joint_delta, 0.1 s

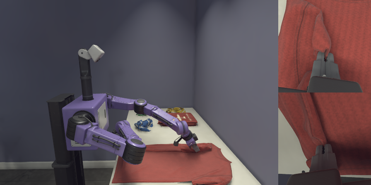R joints 75 23 80 131 -106 -78 152, 279 83 834, 13 45 -88, -25 -85 -47, 3. L joints 85 -2 75 43 -96 -78 77, 716 41 836, 53 23 -82, 3 -97 -25, 4. Torso joints 704. Base. Camera 394 -1051 1456, -4 98 -21, 100 3 -3

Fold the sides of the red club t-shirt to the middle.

R485521492518449514513498 L491476490474490506502498 B500500500
